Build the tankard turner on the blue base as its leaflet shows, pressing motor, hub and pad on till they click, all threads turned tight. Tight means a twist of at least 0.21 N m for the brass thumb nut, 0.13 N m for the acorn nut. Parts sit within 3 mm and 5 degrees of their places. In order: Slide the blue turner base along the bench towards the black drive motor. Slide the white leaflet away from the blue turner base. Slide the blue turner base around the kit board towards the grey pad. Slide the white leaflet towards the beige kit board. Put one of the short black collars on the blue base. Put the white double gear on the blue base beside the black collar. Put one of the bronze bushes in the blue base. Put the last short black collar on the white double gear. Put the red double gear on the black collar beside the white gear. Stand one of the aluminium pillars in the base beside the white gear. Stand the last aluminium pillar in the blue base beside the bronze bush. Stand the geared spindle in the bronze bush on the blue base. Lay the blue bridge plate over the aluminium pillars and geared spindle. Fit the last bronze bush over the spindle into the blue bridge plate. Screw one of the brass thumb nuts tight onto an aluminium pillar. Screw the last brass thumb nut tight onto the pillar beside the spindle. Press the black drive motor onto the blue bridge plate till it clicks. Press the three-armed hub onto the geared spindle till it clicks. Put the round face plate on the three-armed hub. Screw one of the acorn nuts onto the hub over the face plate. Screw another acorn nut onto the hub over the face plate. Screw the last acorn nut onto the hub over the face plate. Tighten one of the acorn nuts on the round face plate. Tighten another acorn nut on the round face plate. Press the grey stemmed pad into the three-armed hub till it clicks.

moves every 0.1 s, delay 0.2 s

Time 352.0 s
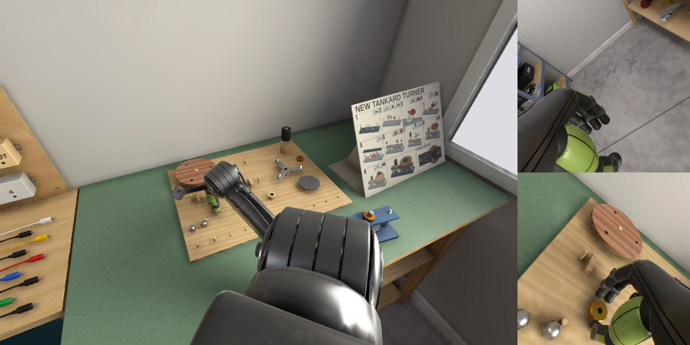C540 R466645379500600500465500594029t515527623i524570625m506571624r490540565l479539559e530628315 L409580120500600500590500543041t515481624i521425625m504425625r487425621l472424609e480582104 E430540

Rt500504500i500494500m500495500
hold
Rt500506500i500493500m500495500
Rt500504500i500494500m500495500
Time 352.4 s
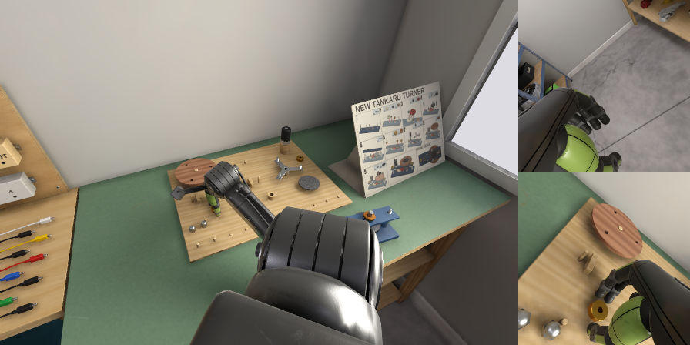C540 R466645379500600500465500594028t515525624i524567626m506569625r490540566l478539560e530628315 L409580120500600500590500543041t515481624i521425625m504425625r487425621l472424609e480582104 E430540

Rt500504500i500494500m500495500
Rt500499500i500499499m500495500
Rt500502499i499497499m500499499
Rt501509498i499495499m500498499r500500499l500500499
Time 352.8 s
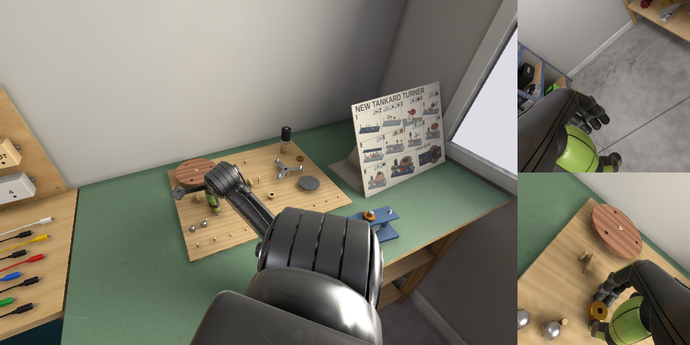C540 R466645379500600500465500594022t515527625i524564626m506564626r490540566l478539560e530628315 L409580120500600500590500543041t515481624i521425625m504425625r487425621l472424609e480582104 E430540

Rt501513497i499493499m500497498r500500497l501500497
hold
Rt501512497i499493498m500495498r500500497l501501497
Rr500500497l501501497
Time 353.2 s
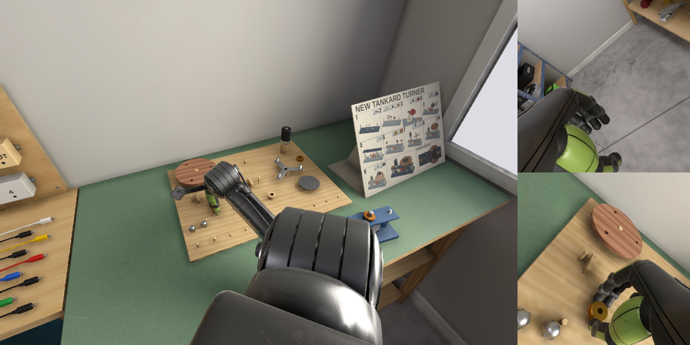C540 R466645379500600500465500594021t515528624i524563626m506564625r490540564l479539557e530628315 L409580120500600500590500543041t515481624i521425625m504425625r487425621l472424609e480582104 E430540

Rr500500497
hold
Ri499493498r500500497l500500498
R500496501
R500488501
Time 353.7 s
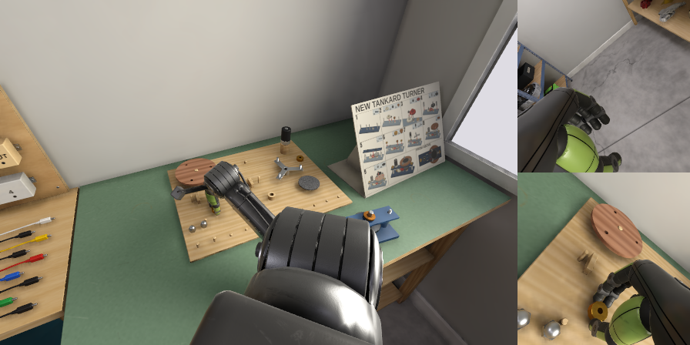C540 R466645379500600500465500594020t515528624i524563626m507564625r490540560l479540555e530628315 L409580120500600500590500543041t515481624i521425625m504425625r487425621l472424609e480582104 E430540

R505481498500497500500r499501498l500501498
R518478492500491500500
R531479486500485500500
R541483481499481500500t502513496i498492497r500501499l500501499
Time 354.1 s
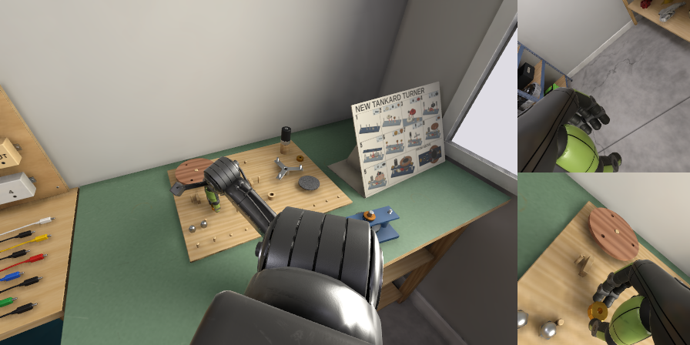C540 R468639378500600500462500592020t515528624i524563626m507564625r490541558l479541552e533626316 L409580120500600500590500543041t515481624i521425625m504425625r487425621l472424609e480582103 E430540

R546486478499478500500t502515496i498491497m499494498
R547488478499477500500r500501499
R547488478499477500500r500502499
R547488478499477500500t502515496
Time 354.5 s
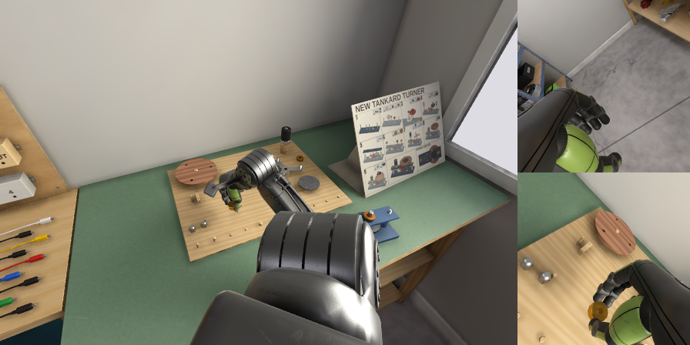C540 R486632370500600500437500577020t515528624i524563626m506564625r490542557l478542551e552622308 L409580120500600500590500543041t515481624i521425625m504425625r487425621l472424609e480582104 E430540

R546488479500477500500
R546489479499477500500
R547489479499477500500
R547489479499477500500e521483480
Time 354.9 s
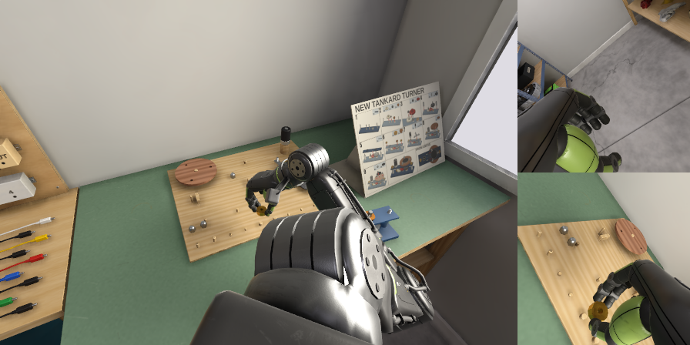C540 R506627361500600501414499552020t515528624i524563626m506564625r490543556l478542551e566615297 L409580120500600500590500543041t515481624i521425625m504425625r487425621l472424609e480582104 E430540

R546489479499478499500e518484483
R542490481499479499500e516484486
R534494485499483500500
R519504492499491500500
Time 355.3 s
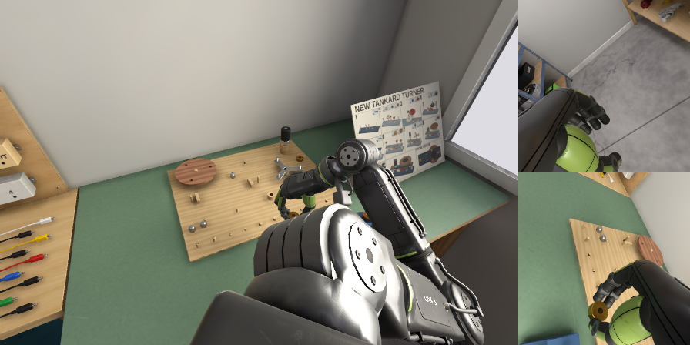C540 R526622352500600501402500520020t515528624i524563626m506563625r490543556l478542551e575607289 L408580120500600500590500543041t515481624i521425625m504425625r487425621l472424609e479582104 E430540

R507510498499496499500
R501507500
hold
hold
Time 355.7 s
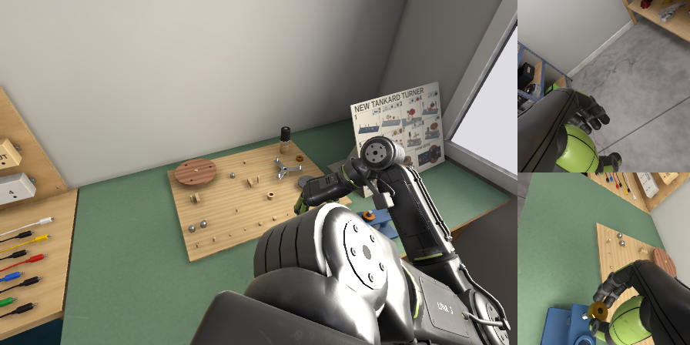C540 R534624348500600500400500507020t515528624i524563626m506563625r490543556l478542551e575607287 L408580120500600500590500543041t515481624i521425625m504425625r487425621l472424609e479582104 E430540

hold
R500501501
R500503500499500501500
R500505500499500502500
R500505500499500502500
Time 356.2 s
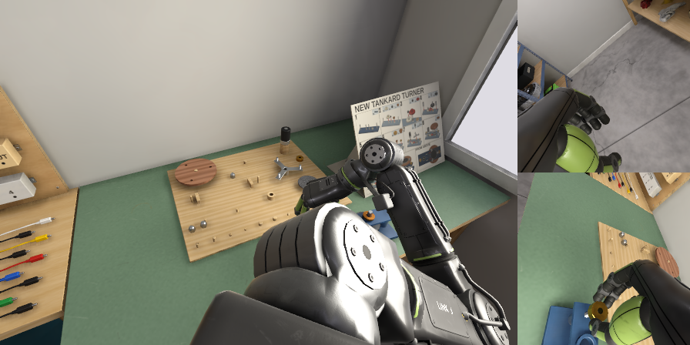C540 R534625348500600499400500507020t515528624i524563626m506563625r490543556l478542551e575607286 L408580120500600500590500543041t515481624i521425625m504425625r487425621l472424609e479582104 E430540

R500505500
R500505500499501501500
R499505501
R499505501500500500500
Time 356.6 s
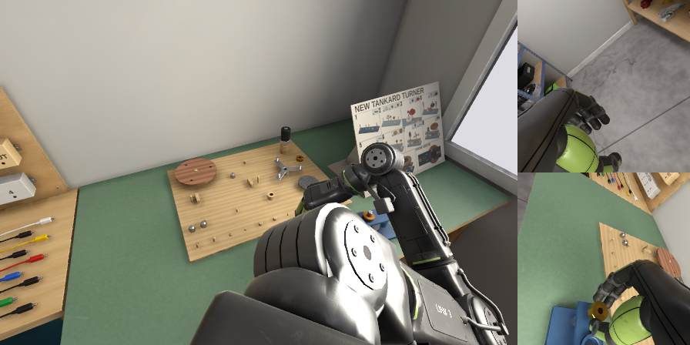C540 R534627348497600498400498508020t515528624i524563626m506563625r490543556l478542551e575608285 L408580120500600500590500543041t515481624i521425625m504425625r487425621l472424609e480582104 E430540

R499506501
R499506501
R499505501
R499499501
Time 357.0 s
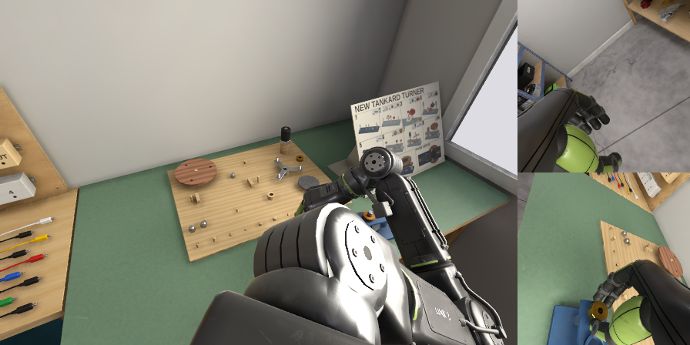C540 R534629348497600498400497508020t515528624i524563626m506563625r490543556l478542551e574609284 L408580120500600500590500543041t515481624i521425625m504425625r487425621l472424609e480582104 E430540

hold
hold
hold
hold
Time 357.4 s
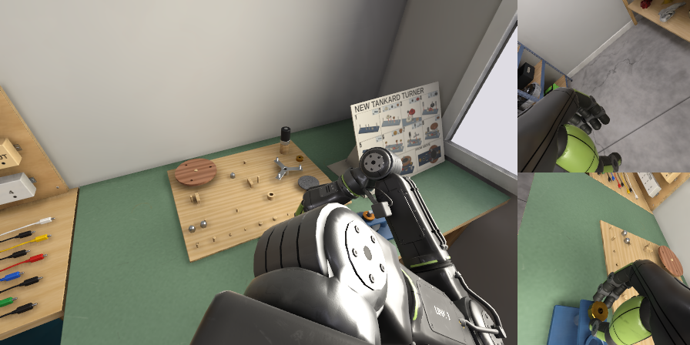C540 R534629348497600498400498508020t515528624i524563626m506563625r490543556l478542551e574609284 L408580120500600500590500543041t515481624i521425625m504425625r487425621l472424609e479582104 E430540

hold
R500500501500509500500
R500500501500518500500
R500500500500523500500
R500500500500523500500
R500500501500514500500
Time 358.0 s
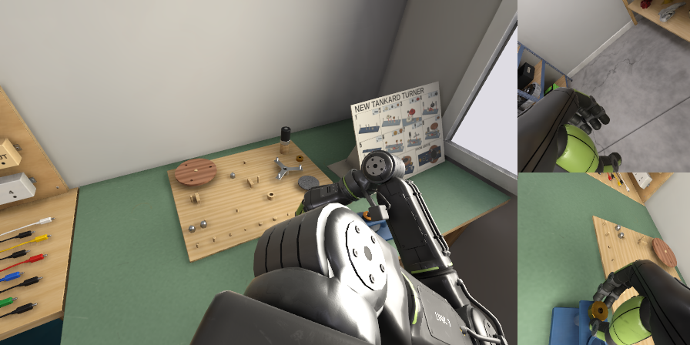C540 R534629348497600499403498525020t515528624i524563626m506563625r490543556l478542551e572611279 L408580120500600500590500543041t515481624i521425625m504425625r487425621l472424609e480582104 E430540

hold
hold
hold
hold
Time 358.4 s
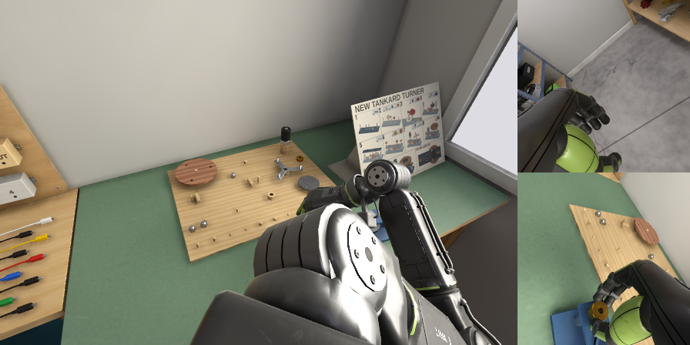C540 R534629348497600499409497541020t514529624i524563626m506564625r490543556l478542551e571612276 L408580120500600500590500543041t515481624i521425625m504425625r487425621l472424609e480582104 E430540

R492499498t501507499i499495499m500497499
R484499496t499500500i500499500m500499500
R480499498t501499500i500504500m500503500
R480499502t502500499i501508500m500506500
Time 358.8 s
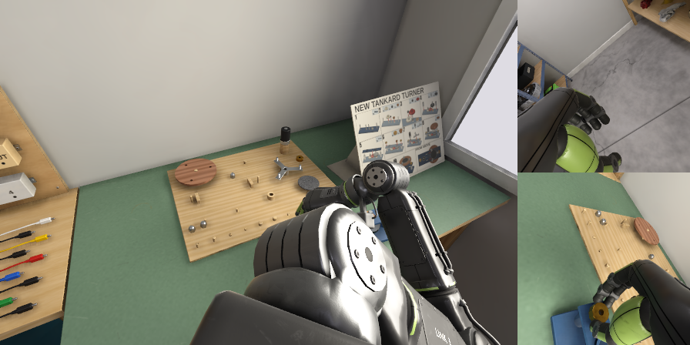C540 R532629347497600499409498541022t512524625i524559625m506563625r490543556l478542551e570612275 L408580120499600500590501543041t515481624i521425625m504425625r487425621l472424609e479582104 E430540

R483500507t502503499i500510500m500507500r500499502l500499501
R487500511t500506498i500506500r500497503l501497503
R493500515t497508498r500499505l501498505
R499500516t495507498r500499503l500499503
